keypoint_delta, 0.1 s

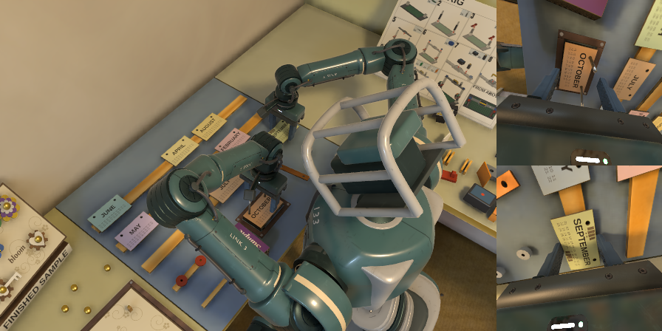R 128 1034 941, 0 100 1, -79 -1 61, 59. L 59 992 660, 0 100 0, -80 0 61, 67. Base. Camera 1055, 2 79 61, 100 -3 0

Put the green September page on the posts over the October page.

R500489498496500502503500497 L467466499500500501499500499 B500500500
